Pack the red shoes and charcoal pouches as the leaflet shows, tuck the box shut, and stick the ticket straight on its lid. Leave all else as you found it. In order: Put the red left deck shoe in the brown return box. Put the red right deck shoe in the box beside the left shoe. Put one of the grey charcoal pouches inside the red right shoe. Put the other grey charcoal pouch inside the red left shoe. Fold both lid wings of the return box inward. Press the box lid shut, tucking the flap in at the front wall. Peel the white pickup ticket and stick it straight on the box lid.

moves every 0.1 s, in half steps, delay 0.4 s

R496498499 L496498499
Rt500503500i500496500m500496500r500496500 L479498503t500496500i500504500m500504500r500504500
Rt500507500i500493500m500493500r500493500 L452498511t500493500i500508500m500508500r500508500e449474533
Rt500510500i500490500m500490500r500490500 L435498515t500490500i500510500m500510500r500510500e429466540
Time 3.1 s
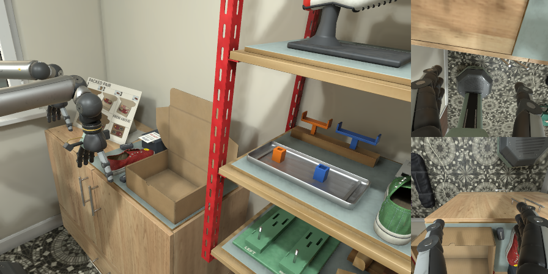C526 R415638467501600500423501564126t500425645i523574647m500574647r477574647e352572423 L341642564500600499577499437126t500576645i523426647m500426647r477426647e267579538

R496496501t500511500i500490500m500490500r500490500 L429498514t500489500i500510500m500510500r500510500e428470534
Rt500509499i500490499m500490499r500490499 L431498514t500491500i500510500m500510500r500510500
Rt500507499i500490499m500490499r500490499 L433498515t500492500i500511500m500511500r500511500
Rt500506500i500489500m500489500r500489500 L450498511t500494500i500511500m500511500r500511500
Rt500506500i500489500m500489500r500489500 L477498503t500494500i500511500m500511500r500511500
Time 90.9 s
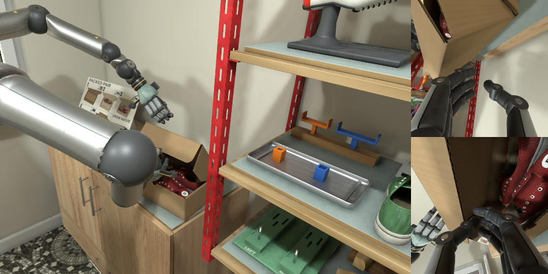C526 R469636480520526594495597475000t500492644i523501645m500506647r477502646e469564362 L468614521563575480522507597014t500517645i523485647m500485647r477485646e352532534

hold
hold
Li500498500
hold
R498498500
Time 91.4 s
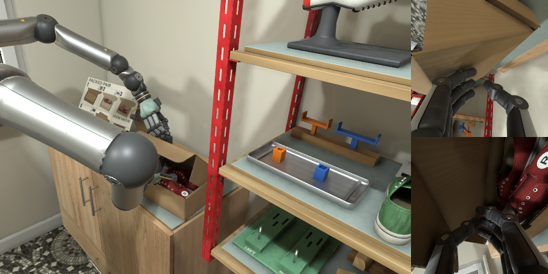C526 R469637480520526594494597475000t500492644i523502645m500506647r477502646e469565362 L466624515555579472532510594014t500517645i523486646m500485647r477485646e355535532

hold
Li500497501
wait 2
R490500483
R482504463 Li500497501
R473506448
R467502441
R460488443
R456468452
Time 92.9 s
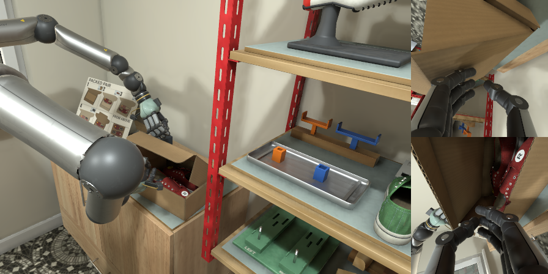C526 R458632463521526594494597474000t500492644i523502645m500506647r477502646e464559348 L466624515555579473532510594014t500517645i523485647m500485647r477485646e355535532

R508452553
R516484553
R520512544t500502499
R521530526
R517542508 Li500499500
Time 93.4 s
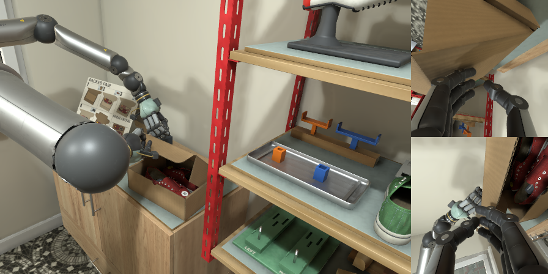C526 R456610473519526595495597474000t500492644i523502645m500506647r477502646e463552344 L466624515555579473532510594014t500517645i523485647m500485647r477485646e355536532

R507548496
R501548494
R501550502e510522533
R504550509 Li500501500
R509544514
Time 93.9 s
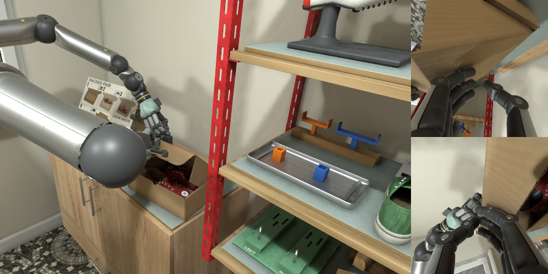C526 R462619479519526595494597475000t500491644i523502645m500506647r477502646e466557351 L466624515555579473532510594014t500517645i523484647m500485647r477485646e355535532

R509536513
R506520508
R503508503
hold
hold
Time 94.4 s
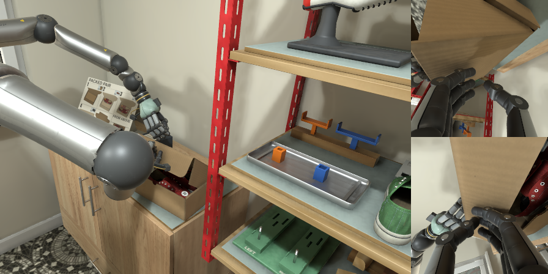C526 R463631481519526595495597475000t500491644i523494641m500506647r477502646e468563359 L466624515555579473532510594014t500517645i523485647m500485647r477485646e355536532

R501504502 L490506491
R500508500 L482512481
R499514498i500510506 L482514481e498498501
R497518497 L487514487
R499520498 L487516487
R497522497 L487518487500500500500i500497501
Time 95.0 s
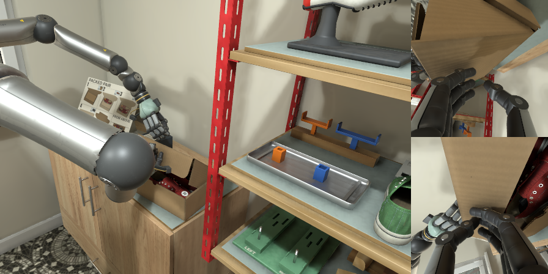C526 R464632481519525595495597475000t500491644i523493640m500506647r477502646e468564360 L465625514555579473532510594014t500517645i523485647m500485647r477485646e355536533

R499522498 L486518488i500495501
R498520500 L486516490i500494502
R500516500 L488514491i500493502
R500512500 L491510494
R501506502 L493508496i500492503
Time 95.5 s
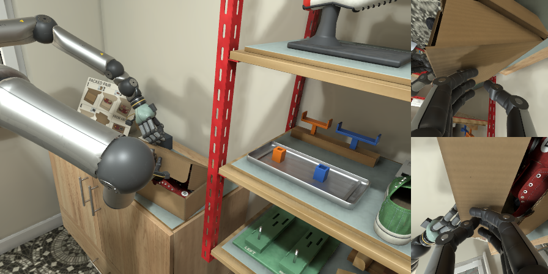C526 R462637479519526595495597475000t500491644i523493640m500506647r477502646e468567361 L462629510556579473532510594014t500517645i523489645m500485647r477485646e354537533

Li500492503
Li500492503
Li500492503
R503498505 L497502497i500492502
R501506502 L493508494i500491502
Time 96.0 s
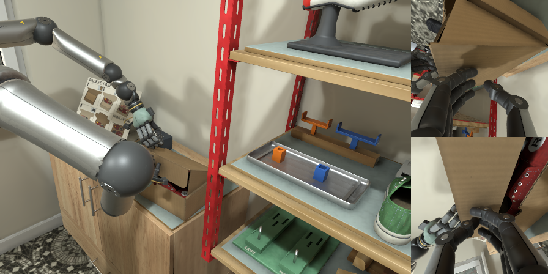C526 R461641478519526595495597475000t500491644i523494641m500506647r477502646e468569362 L460632509556579473532509594014t500517645i523487646m500485647r477485646e354538534

R500516502 L490514489
R498522500 L490520489
R496526499 L488522489
R497526497e500514518 L489522487
R495522497 L490522489i500494502
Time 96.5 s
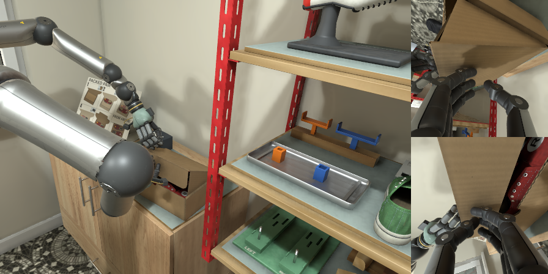C526 R461643478519526595495597474000t500491644i523495641m500506647r477502646e467570363 L460633508556579473532509594014t500517645i523485646m500485647r477485646e353538534

R490510489 L490524489i500495502
R484496480 L490526491
R483484467 L490530491i500496502
R482480455 L490534491
R488476454 L492530492i500499501
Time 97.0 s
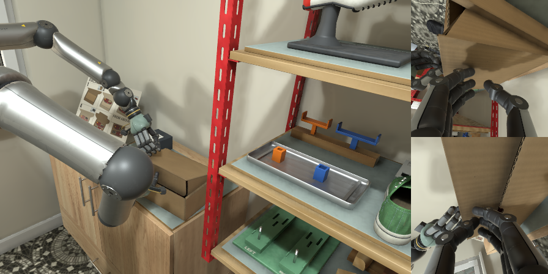C526 R460650475519526595495596474000t500491644i523499644m500506647r477502646e467574365 L458638506555579473532510594014t500517645i523483647m500485647r477485646e353542534

R497474460 L492530492
R499480477 L493526494i500499501
R499492494 L494520499i500499500
L494518499i500499500
L496514499i500501500
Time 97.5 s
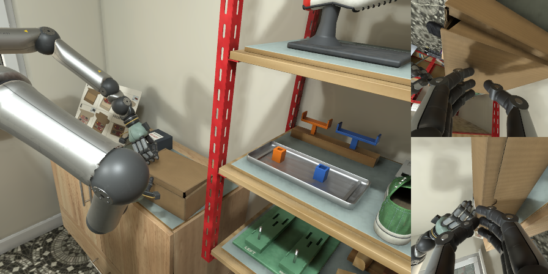C526 R457645464519526595495596474000t500491644i523503646m500506647r477502646e465569356 L456648503555579473532510594014t500517645i523482648m500485647r477485646e354548533

Li500501500
hold
Li500501500
Li500502500
hold
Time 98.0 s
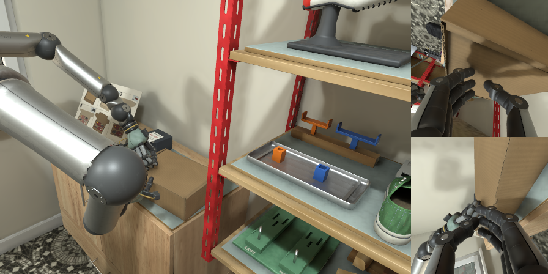C526 R457644463519526595495597474000t500491644i523503646m500506647r477502646e465568355 L456651503555579473532510594014t500517645i523483647m500485647r477485646e354551533

Li500502500
R499498504496496499500t500502499i500501500m500499499r500501500 L496492501
R502498509491488496500t500498500i500504500m500502500r500505501 L496470501i500502499
R507498514483480492500t500494500i500509500m500506500r500509501 L491456519496486501500t500503500i500498499m500497500r500496500e484472515
R508496516478476489500t500493501i500509501m500507500r500509501 L478464548487462503500t500506500i500494500m500494500r500494500e462482528
R512496519477474486500 L469478567477446503500r500494500e446506536
R513496524475474484500 L467490568471442501500e440522535
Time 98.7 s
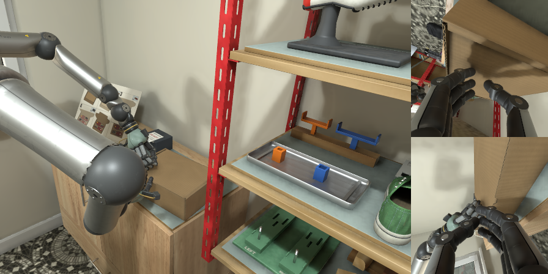C526 R457645464517528594496596472000t500491644i523503646m500506647r477503646e465566354 L455651503555579473532510594014t500517645i523485647m500485647r477485646e354549534

R518494529475476484500t500499500i500502500m500501500r500502500 L466498564467442500500i500498500e439530531
R521492532474478481500 L470502557464442495500e438536526
R525492535474478481500 L471502553463442491500
R526490539474478481500 L470504548464444489500
R529486542471478483500 L468506548463446485500
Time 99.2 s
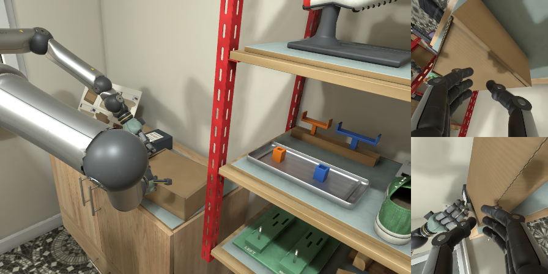C526 R461644470501546589515588454011t500485645i523512647m500513647r477512647e467557353 L449644517562576483492529595025t500522645i523480647m500480647r477479646e339550543

R530486544469478482500 L468508548463446481500
R534486547469480482500e524470586 L468508548466446477500e438552501
R534486545469480484500 L468508548469446476500
R537486544471480485500 L468510546469446474500
R537486544471480485500 L466512547472444473500
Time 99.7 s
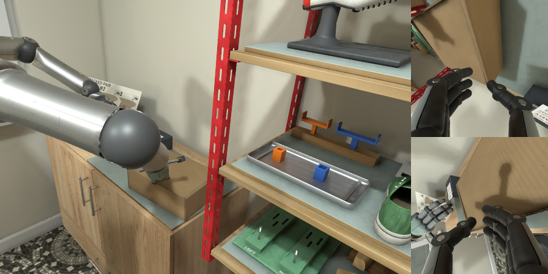C526 R469642480493567574539570440011t500485645i523513647m500513647r477513647e473551365 L442645531576565495452561563026t500523645i523479647m500479647r477479646e320563547

R534486545471480485500 L465512549478444472500e466558479
R536486546471478483500 L463514553480442471500e477558474
R537488544472476481500 L459516558485440470500e489562469
R537488544474476481500 L458516562491440471500e505564464
R533490541477478484500 L466516556496442474500e525566457
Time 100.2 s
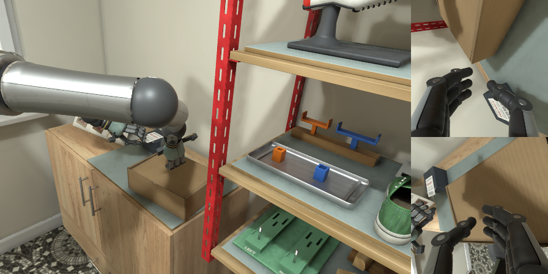C526 R479639492492586551560545434011t500485645i523513647m500513647r477513647e476543391 L434648546585548521449585514026t500523645i523479647m500479647r477479646e306578544

R528492536483482486500 L480514538501450478500e546562454
R521494524488488489500 L493508519506464483500
L499502504
L500498498502496499500
R497498497500500498500
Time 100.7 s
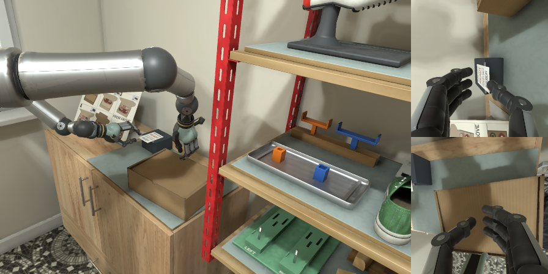C526 R490637505498596527580518442011t500485645i523513647m500513647r477513647e471536420 L423653564571530564477595481026t500523645i523479647m500479647r477479646e307594535

L501496496
R498498500
hold
hold
L501496496
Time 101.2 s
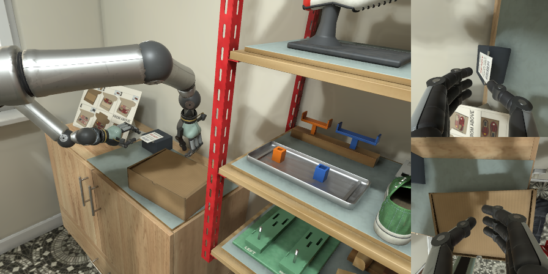C526 R491637506500597524581514444011t500485645i523513647m500513647r477513647e469535423 L423653565567526569482597481026t500523645i523479647m500479647r477479646e310597532

R499498496 L501494496
hold
hold
hold
L502514500
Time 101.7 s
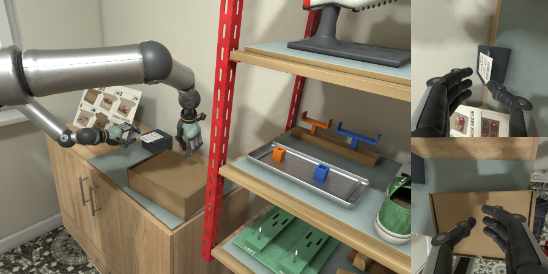C526 R491637506500597524581514444011t500485645i523513647m500513647r477513647e469535423 L424653564567526569482597481026t500523645i523479647m500479647r477479646e311597532

R496498499 L508530502
L513534507
L517526514
L522518522
L523512522
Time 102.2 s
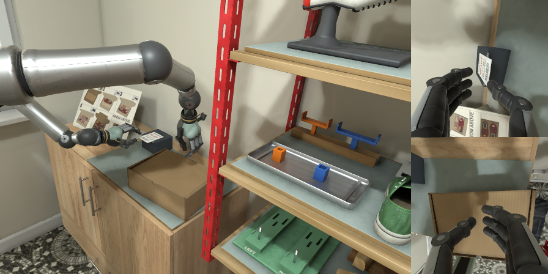C526 R492637506500597524581514444011t500485645i523513647m500513647r477513647e469535423 L425656565567526569482597481026t500523645i523479647m500479647r477479646e312599530

L520506521e528498494
L516502518
L508500510
hold
hold
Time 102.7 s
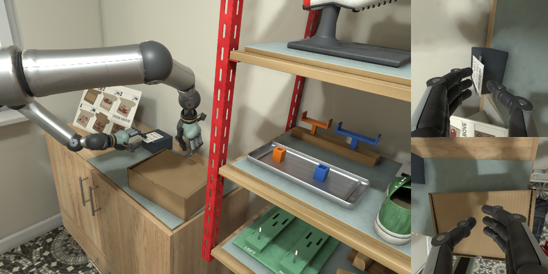C526 R491637506500597524581514444011t500485645i523513647m500513647r477513647e469535423 L432661571567526569482597482026t500523645i523479647m500479647r477479646e319600527

Lt500498500i500502500m500502500r500501500
L498498500t500494500i500505500m500505500r500505500
Li500505500m500505500
Lt500494500i500505500m500505500r500505500
Lt500494500i500505500m500505500r500505500
Lt500494500i500505500m500505500r500505500
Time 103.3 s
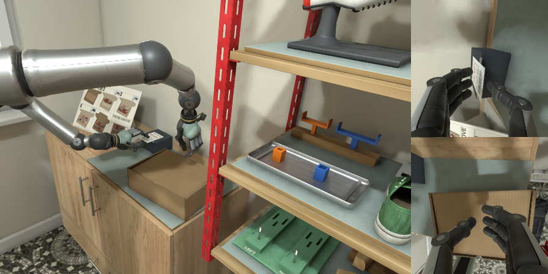C526 R491637506500597524581514444011t500485645i523513647m500513647r477513647e469535423 L432662572567526569482597481023t500521645i523481647m500481647r477480646e320600527

Lt500494500i500505500m500505500r500505500
Lt500494500i500505500m500505500r500505500
Lt500494500i500505500m500505500r500505500
Lt500495500i500506500m500506500r500505500
Li500505500m500505500r500505500
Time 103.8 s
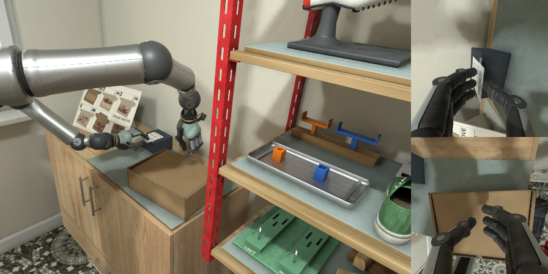C526 R491637506500597524581514444011t500485645i523513647m500513647r477513647e469535423 L432662572567526569482597481007t500513645i523488647m500488647r477488647e320600527

Lt500497498i500501499m500501499r500501499
Lt500493496i500502498m500502498r500502498
Lt500489494i500504497m500504497r500503498
Lm500506498r500504498
Li500505498m500506498
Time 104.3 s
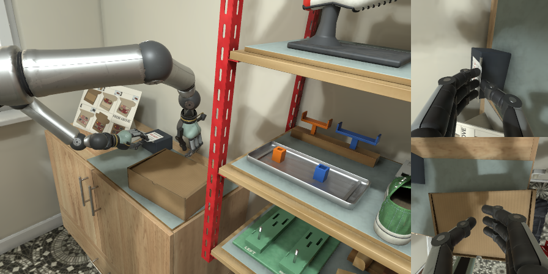C526 R491637506500597524581514444011t500485645i523513647m500513647r477513647e469535423 L432662572567526569482597481000t500509646i523493647m500493647r477493647e320600527

Lr500505498
hold
L495498497
hold
hold
hold
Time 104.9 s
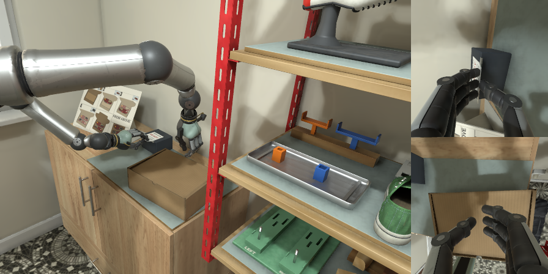C526 R491637506500597524581514444011t500485645i523513647m500513647r477513647e469535423 L433662572567526569482597481000t500507644i523493646m500493647r477493646e320600527

Li500503499m500507497r500502499
Le510494502
Le520480513
Le526470519
Li500504498e528468519
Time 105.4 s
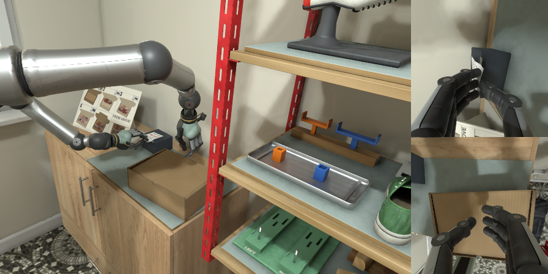C526 R491637506500597524581514444011t500485645i523513647m500513647r477513647e469535423 L432661572567526569482597481000t500507644i523494646m500492647r477494646e320600527

Le529468517
Le530468513
Le530468511
L500496498500500500500e531468509
Le531468508
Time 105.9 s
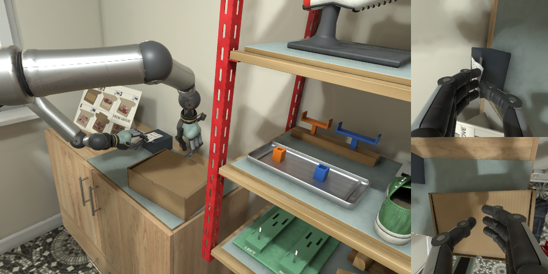C526 R491637506500597524581514444011t500485645i523513647m500513647r477513647e469535423 L432662572567526569482597481000t500507644i523494646m500492647r477494645e325592532

L499494498e525472506
L497486497e512478509
L491476494e499480514
L488460491
L488448483
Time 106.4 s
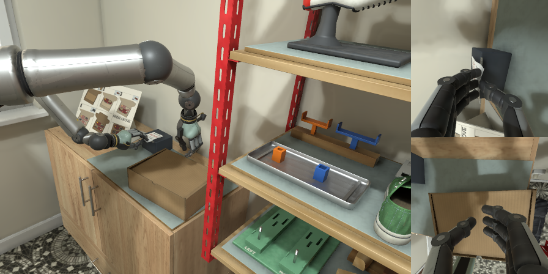C526 R491637506500597524581514444011t500485645i523513647m500513647r477513647e469535423 L432661572568526569482597481000t500506644i523495645m500492647r477494645e333583534

L497442470497498503500
L510440457495498505500t500493497m500508496r500500501
L531440440492496508500e502476509
L544444428487496511500e504492501
L549440423487496513500m500509496r500502499
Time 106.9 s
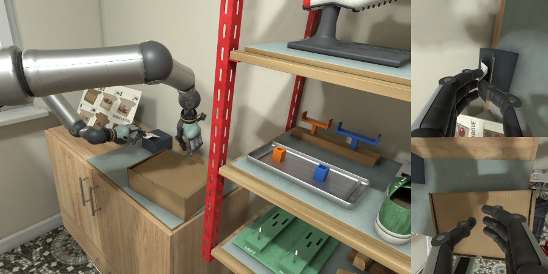C526 R491637506500597524581514444011t500485645i523513647m500513647r477513647e469535423 L430651567567528569481596480000t500505644i523497644m500492647r477495645e330575540

L547446423487496513500
L547454423487496511500
L549464423487496511500
L552478422487496509500
L555488419490496508500
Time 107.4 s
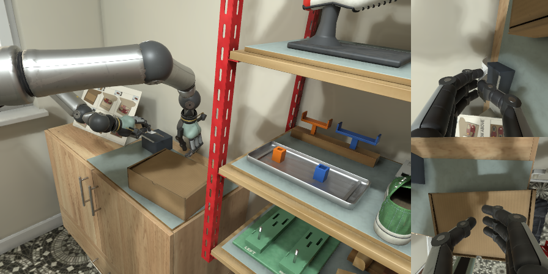C526 R492637506500597524581514444011t500485645i523513647m500513647r477513647e469535423 L442636549561542568472591469000t500505644i523498644m500491646r477495646e331575540

L555498419490496508500
L558504415490496508500
L555508417490498508500
L555506417490498508500
L555506417490496508500
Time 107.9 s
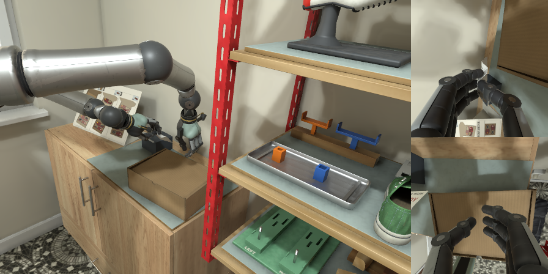C526 R492637506500597524581514444011t500485645i523513647m500513647r477513647e469535423 L457631527554555565465584458000t500505644i523498644m500491646r477495646e344589524

L552510420490498506500
L541516434493498504500e552486430
L525528448495498505500e536488443
L505542470e515500463
R493502502 L492548484498500500500t500494498m500511496e503508480
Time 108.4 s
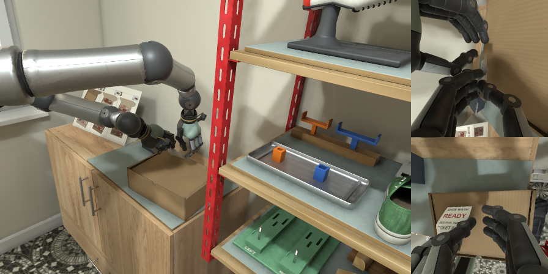C526 R492637506500597524581514444011t500485645i523513647m500513647r477513647e469535423 L474635502546565560460576449000t500505644i523498644m500491646r477495646e362591501

R484514506 L488542489
R475526508500502500500 L488536489
R469534511 L490530491
R471536511 L491520494
R473534510500502500500 L495508495
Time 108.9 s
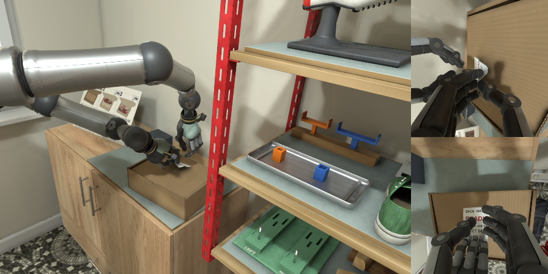C526 R490638507500597524581514444011t500485645i523513647m500513647r477513647e469536424 L476646495545567559459574447000t500505644i523498644m500492647r477495645e366592492

R477530509
R482526506
R487518503
hold
Li500502500m500512495r500501500
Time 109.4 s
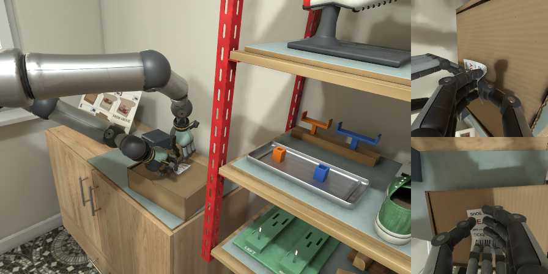C526 R484648510500597524580515442011t500485645i523513647m500513647r477513647e467542428 L475651494545567559459574447000t500505644i523497644m500492647r477495646e366593491

hold
hold
hold
hold
R496498501
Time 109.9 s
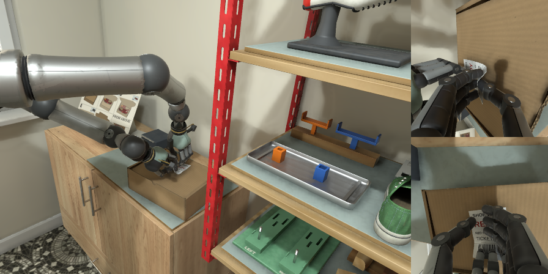C526 R482651510500597524580515442011t500485645i523513647m500513647r477513647e467544428 L475651494545567559459574447000t500505644i523497645m500492647r477494646e366593491

hold
hold
hold
R498500500
R498504500 Li500502499
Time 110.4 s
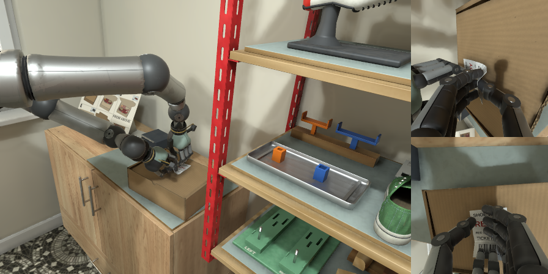C526 R482651510500597524580515442011t500485645i523513647m500513647r477513647e467544429 L475651494545567559459574447000t500505644i523498645m500492647r477494646e366593491

R496510499
R496512499
R496512499
R496514499
R496514499r500504503
R496516499
